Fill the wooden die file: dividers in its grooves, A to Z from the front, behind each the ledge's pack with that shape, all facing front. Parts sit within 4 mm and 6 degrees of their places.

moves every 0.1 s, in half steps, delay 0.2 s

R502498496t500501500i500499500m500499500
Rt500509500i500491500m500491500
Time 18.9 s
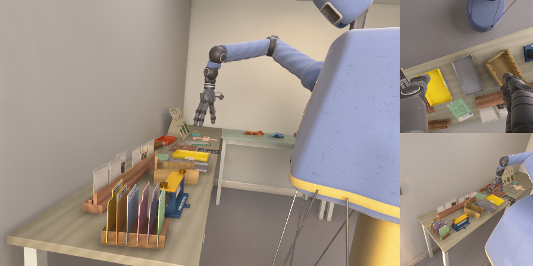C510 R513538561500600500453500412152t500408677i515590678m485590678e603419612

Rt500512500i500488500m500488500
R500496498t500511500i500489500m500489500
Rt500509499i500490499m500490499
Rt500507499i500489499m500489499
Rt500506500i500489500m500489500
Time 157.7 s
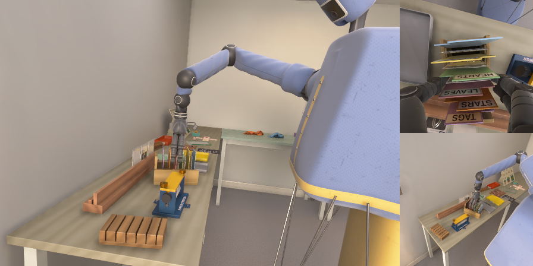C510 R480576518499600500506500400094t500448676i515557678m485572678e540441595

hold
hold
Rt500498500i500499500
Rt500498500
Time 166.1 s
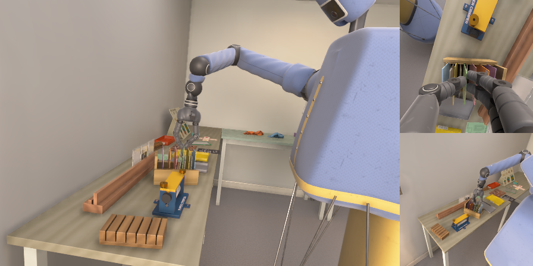C510 R488558510491600498402491480000t500489676i515509678m485509678e548437600

R492498496
R492498496
R494496496
R498496496
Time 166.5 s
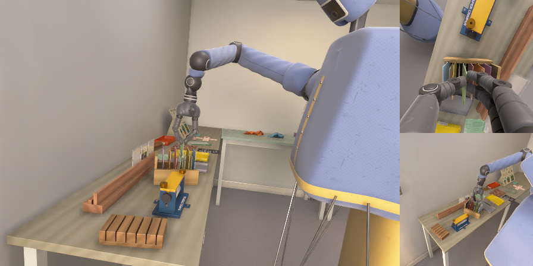C510 R486556510492600498402491480000t500489676i515509678m485509678e547436598

R498498496
R498498496
R498498496
R498498496
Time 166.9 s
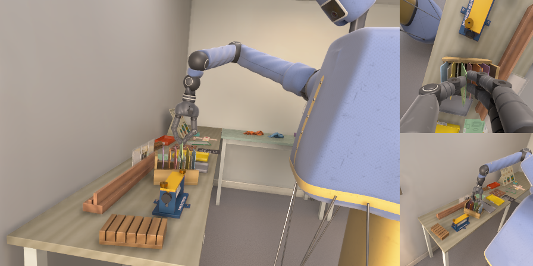C510 R485556510492600498402491480000t500489676i515509678m485509678e547436598

R498498496
R498496496
R496496496
R494496496
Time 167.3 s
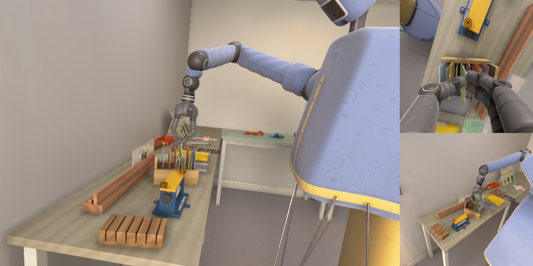C510 R484556510492600498402491480000t500489676i515509678m485509678e546436598

R494498496
R496498496
R496498496
R496496496
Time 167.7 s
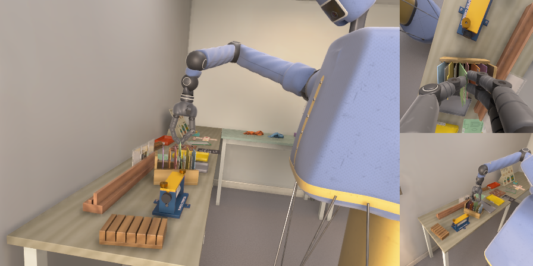C510 R483556509492600498402492480000t500489676i515509678m485509678e545436597

hold
hold
hold
hold
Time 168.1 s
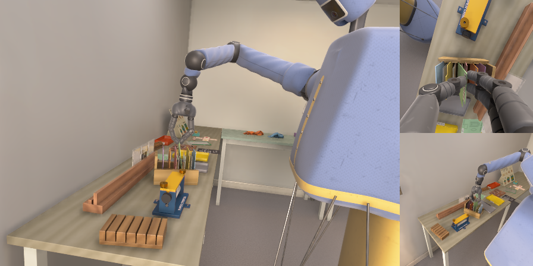C510 R482556509492600498402492480000t500489676i515509678m485509678e545436597

R502498498
R504498498
hold
R506498498
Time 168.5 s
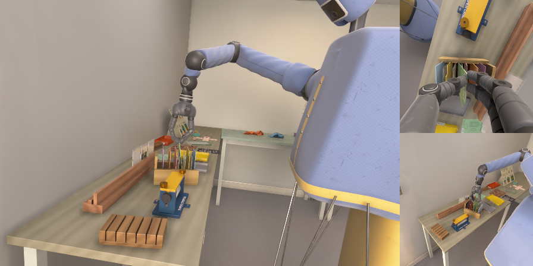C510 R482556509492600498402491480000t500489676i515509678m485509678e545436597

Ri500490495
R508496498
R522496502
R534500505
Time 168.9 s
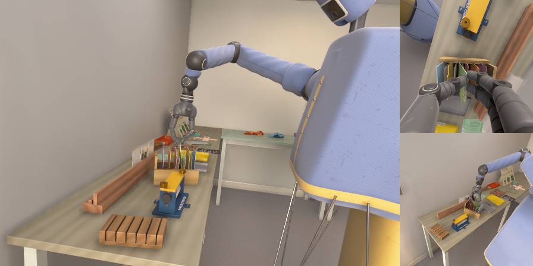C510 R483556509492600498402491480000t500489676i515509678m485509678e546436597

R526518503e510512514
R510538500
R500548496
R500546496
